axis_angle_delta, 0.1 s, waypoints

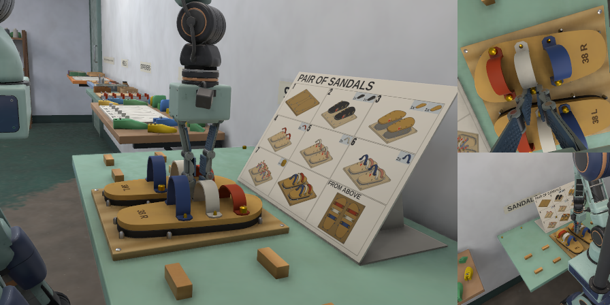R 371 -146 55, 0 -1 -100, -100 1 0, 12. Base. Camera 123 -788 283, 42 88 -23, 91 -42 5

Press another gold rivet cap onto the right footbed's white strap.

position: 0.1 0.2 -1.4; rotation: 0.89 0.21 0.41 0.8; gripper: 0.0
base: 0.0 0.0 0.0
